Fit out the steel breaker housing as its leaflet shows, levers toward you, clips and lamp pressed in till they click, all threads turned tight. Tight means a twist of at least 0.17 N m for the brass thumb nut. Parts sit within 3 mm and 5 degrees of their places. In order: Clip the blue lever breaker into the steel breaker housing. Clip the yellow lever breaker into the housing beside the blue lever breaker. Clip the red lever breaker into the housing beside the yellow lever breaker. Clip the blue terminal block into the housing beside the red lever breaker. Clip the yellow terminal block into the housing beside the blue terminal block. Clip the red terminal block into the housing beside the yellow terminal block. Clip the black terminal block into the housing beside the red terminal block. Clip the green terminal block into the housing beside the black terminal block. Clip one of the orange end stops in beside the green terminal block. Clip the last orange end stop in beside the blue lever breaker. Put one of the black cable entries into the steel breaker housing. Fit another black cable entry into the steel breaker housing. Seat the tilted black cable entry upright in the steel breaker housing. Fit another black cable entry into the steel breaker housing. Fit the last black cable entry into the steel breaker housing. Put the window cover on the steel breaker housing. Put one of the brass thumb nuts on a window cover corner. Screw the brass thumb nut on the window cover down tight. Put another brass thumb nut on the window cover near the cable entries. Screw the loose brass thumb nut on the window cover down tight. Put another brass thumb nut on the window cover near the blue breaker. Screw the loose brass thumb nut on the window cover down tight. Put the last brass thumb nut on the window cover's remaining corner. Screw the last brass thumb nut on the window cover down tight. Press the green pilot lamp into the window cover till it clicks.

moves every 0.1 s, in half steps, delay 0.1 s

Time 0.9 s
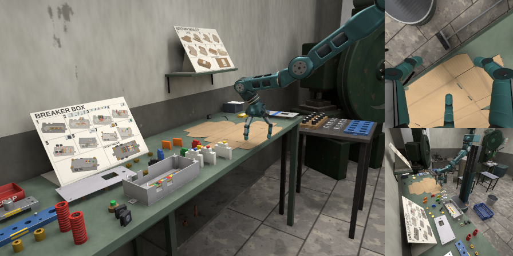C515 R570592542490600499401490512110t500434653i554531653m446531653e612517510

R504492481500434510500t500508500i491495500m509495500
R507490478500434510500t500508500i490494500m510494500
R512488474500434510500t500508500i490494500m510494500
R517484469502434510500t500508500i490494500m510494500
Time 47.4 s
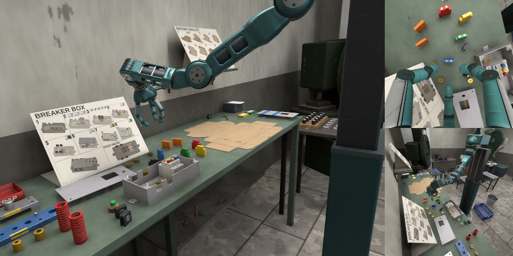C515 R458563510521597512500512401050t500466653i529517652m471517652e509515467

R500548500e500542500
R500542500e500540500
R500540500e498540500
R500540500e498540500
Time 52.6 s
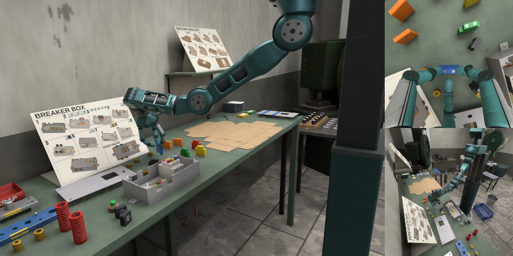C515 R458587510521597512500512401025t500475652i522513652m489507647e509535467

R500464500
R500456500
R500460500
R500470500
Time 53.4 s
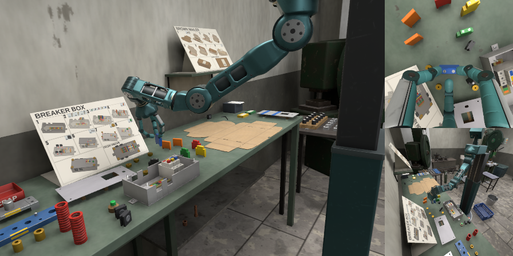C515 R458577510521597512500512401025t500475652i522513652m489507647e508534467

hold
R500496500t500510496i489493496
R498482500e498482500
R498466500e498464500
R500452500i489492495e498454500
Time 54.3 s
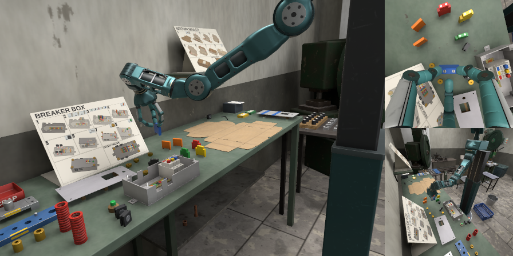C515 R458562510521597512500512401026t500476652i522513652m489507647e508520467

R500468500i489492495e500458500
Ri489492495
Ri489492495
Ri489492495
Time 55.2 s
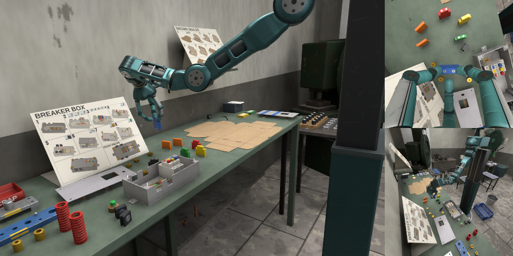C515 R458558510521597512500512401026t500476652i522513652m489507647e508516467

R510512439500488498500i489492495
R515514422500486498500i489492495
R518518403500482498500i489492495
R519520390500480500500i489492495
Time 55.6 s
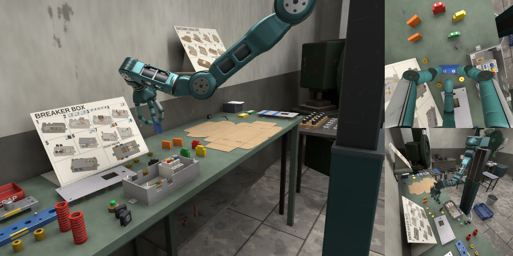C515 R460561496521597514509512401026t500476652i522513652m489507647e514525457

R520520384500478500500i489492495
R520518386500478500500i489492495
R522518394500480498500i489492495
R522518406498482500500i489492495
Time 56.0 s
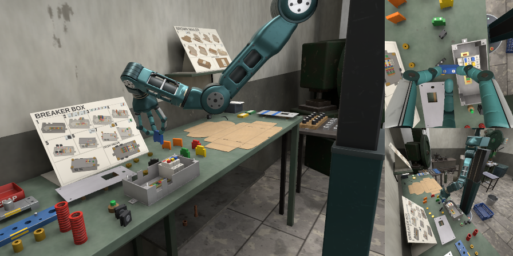C515 R464565472518597518525513404026t500476652i522513652m489507647e521533445

R522522424498484500500i489492495
R519522443498486500500i489492495
R515520462498490500500i489492494
R510518476498494500500i489492494
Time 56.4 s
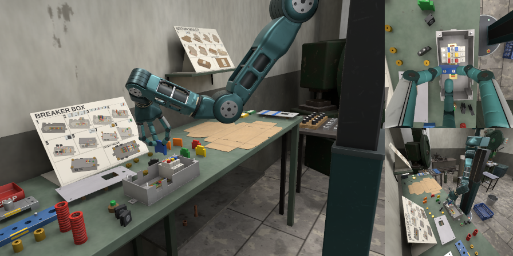C515 R469569458516597519535512407026t500476652i522513652m489507647e528538440

R506512489i489492495
Ri489492495
Ri489492495
Ri489492495
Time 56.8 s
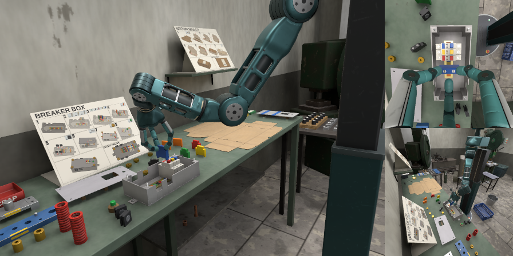C515 R470571455515597518537512408025t500476652i522513652m489507647e529539439

Ri489492495
Ri489492495
Ri489492495
Ri489492495
Ri489492495
Ri489492495
R500500500502498498500i489492495
R500506498507498495500i489492495
R498512498513500491500i489492495
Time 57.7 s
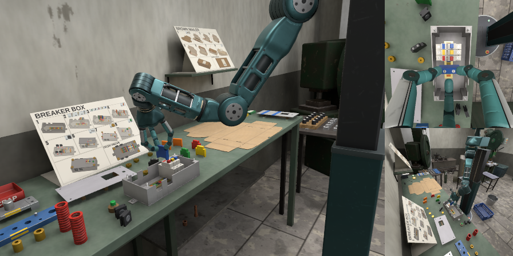C515 R470572455517596521538513408025t500476652i522513652m489507647e529538439

R497520496518500486500i489492495
R499524496523498481500i489492495
R497532496525498481500i489492495
R498540498521498484500i489492495
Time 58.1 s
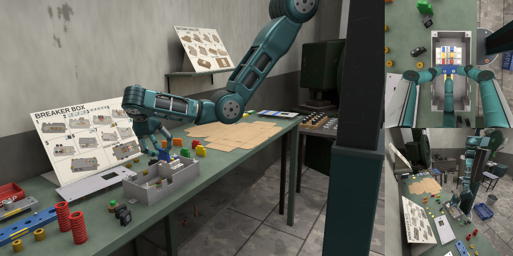C515 R470577455528589535540522411025t500476652i522513652m489507647e525535435

R500548500513500491500i489492495
R502558502506500497500i489492496
R510568510500500498500
R518572521
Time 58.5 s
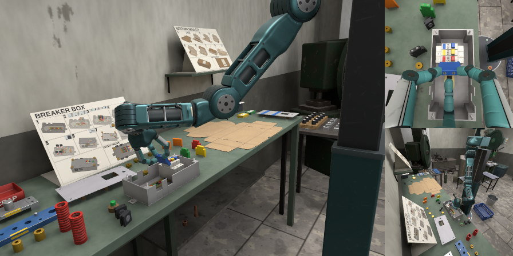C515 R467581452529586543542528414025t500476651i522512649m489507647e520530431

R525572532
R499498515498500498500 B500500500
hold
Ri494497499m501499500
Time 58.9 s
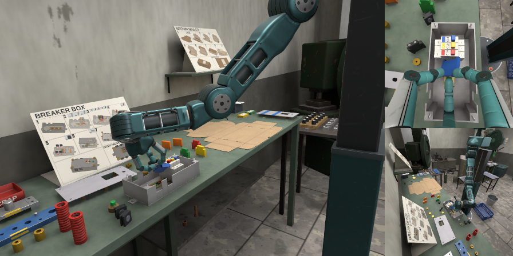C515 R465583452530585544543529414012t500484649i512507648m489507647e519530431

Rt500503500i496498499m502499500
R501496494m503498500
R493502485t500503500i498499500
Rt500493504i508505506m492505506
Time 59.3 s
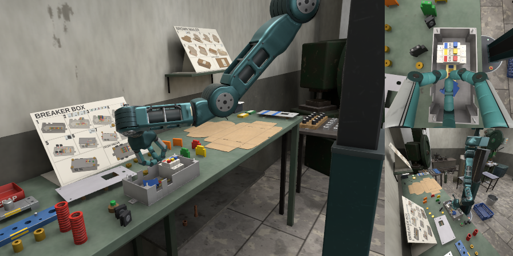C515 R467583453530586542542528414006t500487649i509505647m491505647e520530431

R498500500t500493504m492505506
Ri507504504m493504504
R505498507
hold
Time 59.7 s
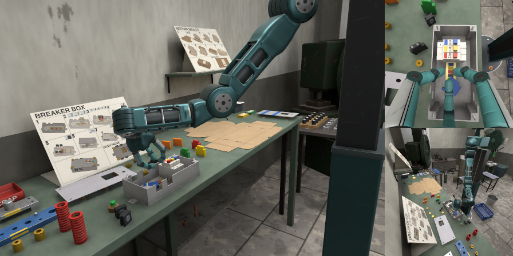C515 R466583453529586542543527414022t500480653i517510652m483510653e520530431

hold
hold
hold
hold
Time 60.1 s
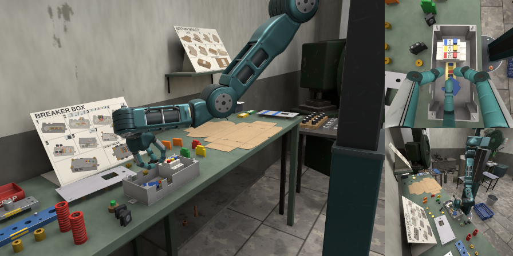C515 R466583453530586542543528414023t500480653i517510652m483510652e520530431

R507494503493500505500t500497500i503502500m497502500
R509490502486502511500t500492500i508505500m492504500
R513488506477502517500t500486500i512507500m488507500
R516486511470502522500t500483500i515509500m485509500
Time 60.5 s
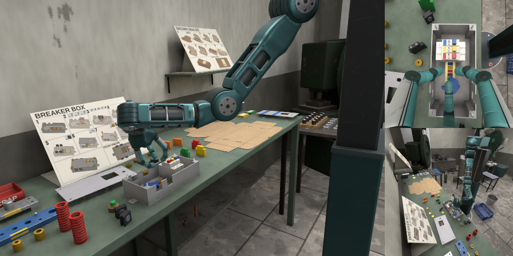C515 R467581453524591533540522411037t500473653i523513652m477513652e525535434

R522486518466502525500
R521486524466502525500
R517488523470500522500
R512492518475500517500
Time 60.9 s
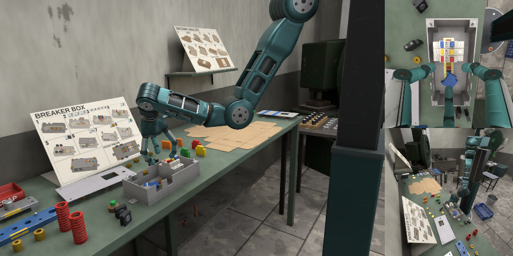C515 R471579457507599510537507407062t500460653i534520652m466520652e536543442

R509494513482500512500
R506496509487500509500
hold
hold
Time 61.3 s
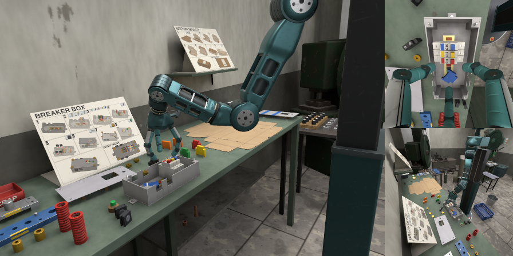C515 R472578458500600500537500407063t500460653i534520652m466520652e540545445

hold
R500500500
hold
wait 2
R502516502
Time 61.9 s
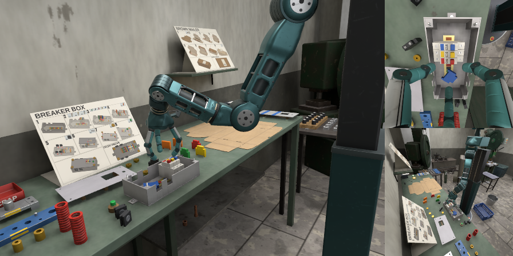C515 R472578458500600500537500407063t500460653i534520652m466520652e540545445

R502534502
R503540504
R501536504
R502530502498502502500
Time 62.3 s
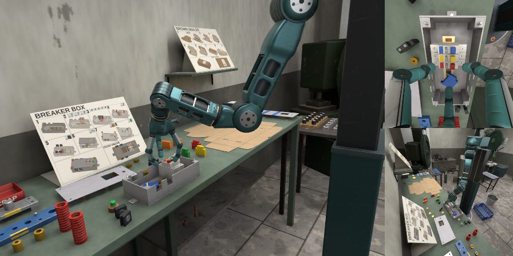C515 R473585459500600500537500407063t500460653i534520652m466520652e542546445

R500522500
R500512500500500500500
hold
hold
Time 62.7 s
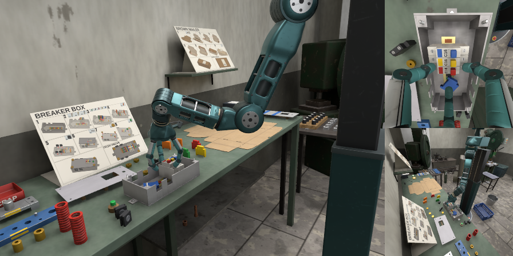C515 R473588459500600500536500407063t500460653i534520652m466520652e543546446

Rt500503500i498499500m502499500
Rt500509500i493496500m507496500
Rt500513500i490494500m510494500
Rt500508500i490494500m510494500
Rt500502499i498499499m502499499
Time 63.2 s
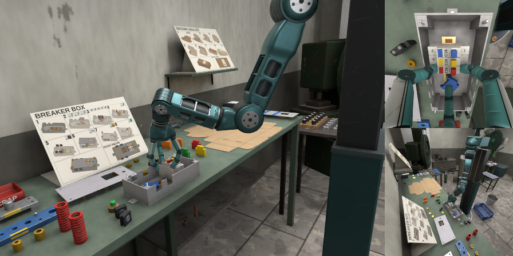C515 R473588459500600500536500407047t500467654i528516653m474515653e543546446

Rt500505497i494497497m503498498
Rt500509496i490494495m506496496
hold
Rt500513496i488493496m508496497
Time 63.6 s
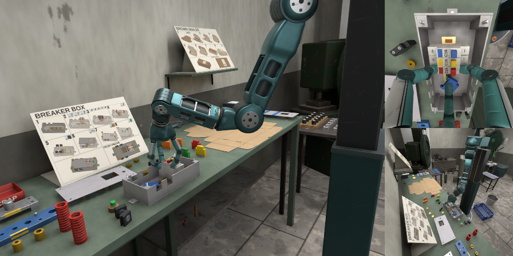C515 R473588459500600500536500407042t500467652i528516652m480512649e543546446

hold
Rt500512497
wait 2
R502502500
R502506500
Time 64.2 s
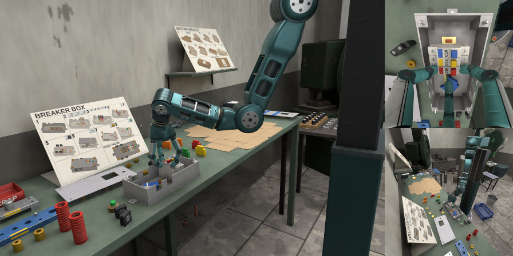C515 R473588459500600500536500407038t500468653i528516652m484509648e543546446

R502508498
R502512498
R500514500
R500516500
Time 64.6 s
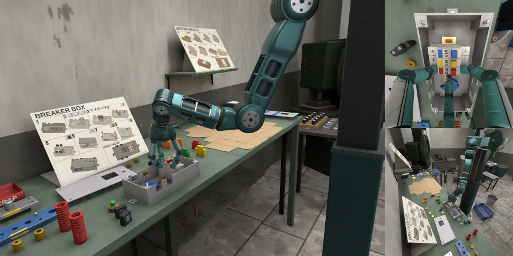C515 R473589459499600500536501407038t500468652i528516652m484509648e543546445

R502516498
R502516498
hold
hold
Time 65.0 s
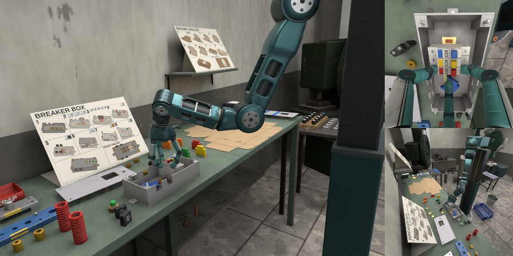C515 R473589459499600501536501407038t500468652i528516651m484509648e543546445

R502520498
R504524497
R504526497
R506528497
R505530495
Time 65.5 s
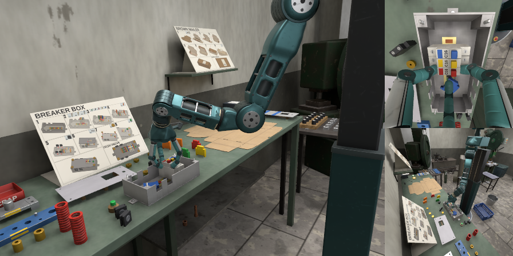C515 R473589459499600501536502407038t500468652i527516651m484509648e543546445

R505534495
hold
hold
hold
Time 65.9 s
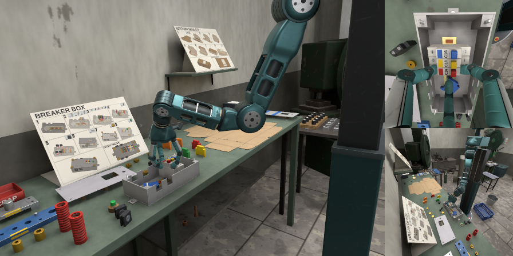C515 R473589459498600502536502407038t500468652i527516650m484509648e543546445

R506526497
R504516497
R504510497
R502502500
R502498500
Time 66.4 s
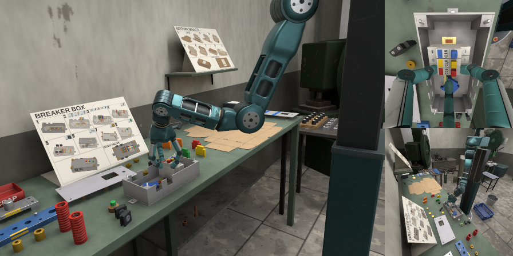C515 R473589459499600501536501407038t500468652i527516651m484509648e543547445

R502494500t500509497i491495497
Rt500503499i497498499
R500496500t500500499i500500499m499500500
Rt500499499i501501499m499501500
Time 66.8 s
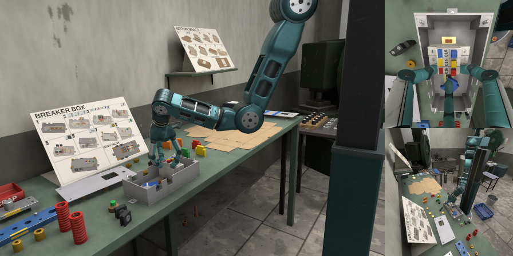C515 R473588459500600500536500407040t500467653i528516652m484509648e543547446

Rt500499499i501501499m498501500
Rt500498500i502501500m497502500
Rt500498500
hold
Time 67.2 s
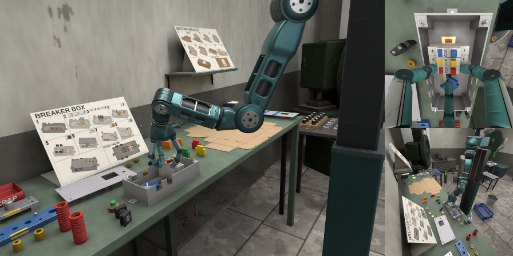C515 R473588459500600500536500407045t500464652i530518651m481511648e543546446

R500498500i499500500m496502501
R502482500t500501500m491505503
R500464498t500501500i500500501m490506504
R497448496498496500500m492505503
R495446493494488501500t500502500i499500501m499501502
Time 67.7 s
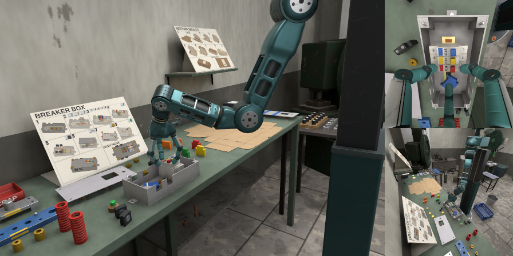C515 R473583459499600500536500407051t500464652i530517652m473516651e541546445

R490468481488474500500t500504500i496498500m502499501
R488498468480460502500t500504500
R484520458476450503500t500504500i497498500
R483528454474446505500i496498499m504498499
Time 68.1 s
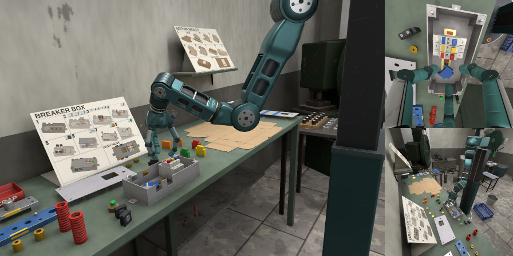C515 R470578453500599489556491418046t500468652i527516652m473515652e541546447

R482526459473444505500i499499500m501500500
R483520463473444505500t500502499i497498499m504498499
R483518467475448507500t500500501i501500501m499501501
R486520468477454507500
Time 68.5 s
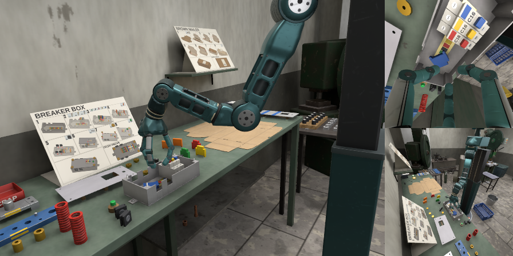C515 R467583444505596471584481449041t500471652i525514652m476514652e541545449

R489518474481464506500t500499501
R490514480483470505500
R493510485487478505500
R496506491492486502500
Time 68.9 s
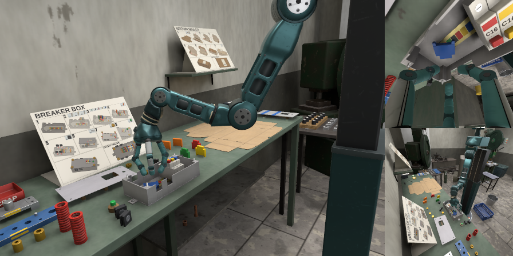C515 R465586439510591461595479475043t500470653i526515653m474515653e539545451

R499504496496494501500
hold
R502502500500500500500
R500500500
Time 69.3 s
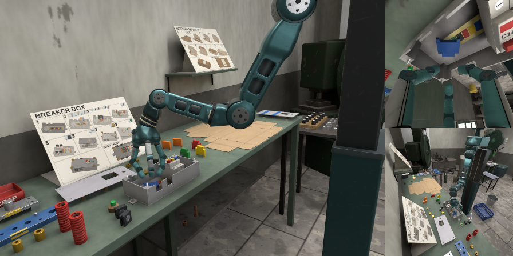C515 R464587438511590459596479480043t500470653i526515653m474515653e539544451

hold
hold
hold
R500520500
R500540500500498500500
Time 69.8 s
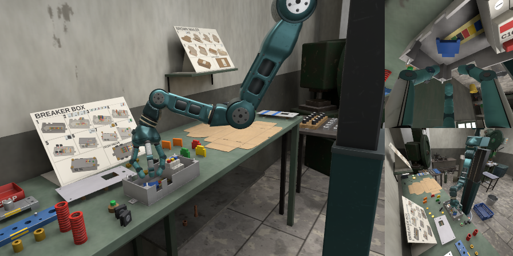C515 R464588438511591459596479480043t500470653i526515653m474515653e539544451

R500550500
R500546500
R500536500
R500526500
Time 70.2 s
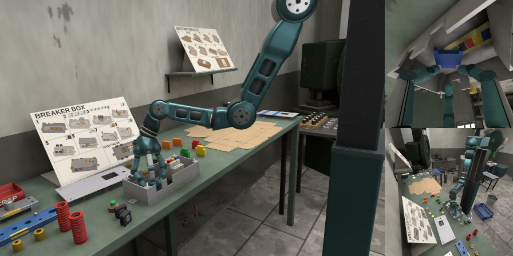C515 R464598438512590459596479481043t500470653i526515653m474515653e540545451

R500514502
hold
R500502502
Ri497498500m503498500
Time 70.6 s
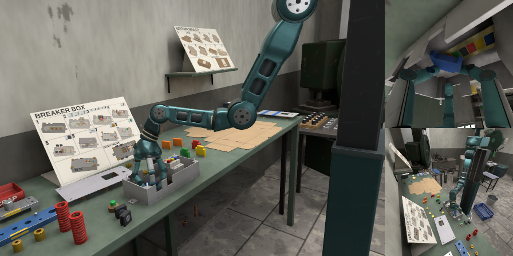C515 R464599438512590459596479481043t500470653i526515653m474515653e540545451

Ri495497500m505497500
hold
Ri495497500m505497500
Ri494497500m505497500
Rt500502500i497498499m502499499
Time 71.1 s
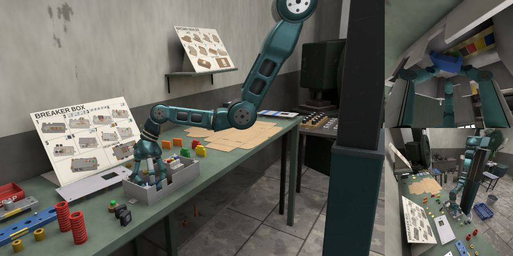C515 R464599438512591459596479481036t500470653i522513653m480512653e540545451

Rt500506498i493496496m506497497
Rt500510497i489493494m509495495
Rt500511496i487493493m510494494
Ri488493494m508496496
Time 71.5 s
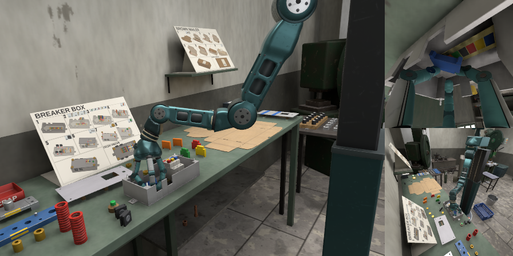C515 R464600438512591459596479481027t500472652i520511652m487507649e540545451

Rt500509497i489494495m503498499
Rt500510497i488493495
Rt500507498i492495497m497502502
R500498500t500504499i495497499m494503503
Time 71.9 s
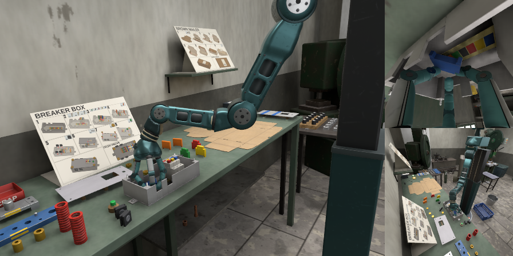C515 R464599438512591459596479481023t500472652i520511652m492505647e540545451

R500492500
R500482500
R500474500t500505499i494496498m499500501
R500468500
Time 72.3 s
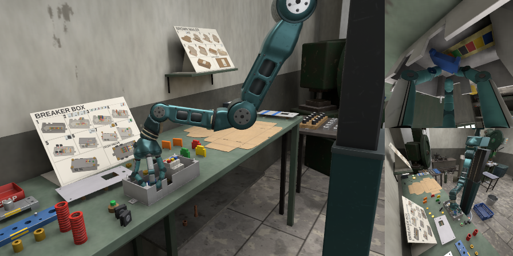C515 R464597438512591459596479481024t500474652i517510652m487508650e540545451

R498472500t500504499m501499500
R498478500t500505499
R500488500
Rm501499500
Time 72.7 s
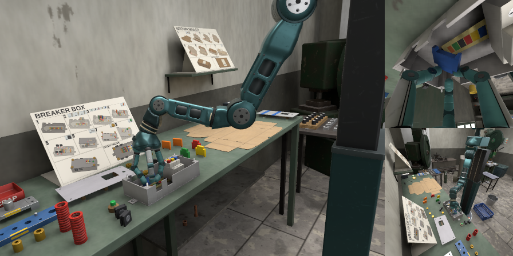C515 R464592438512591459596479481022t500475652i516509652m487507650e539545451

Rt500505498i496497498
hold
R500496500500500498500
R500480502499506496500
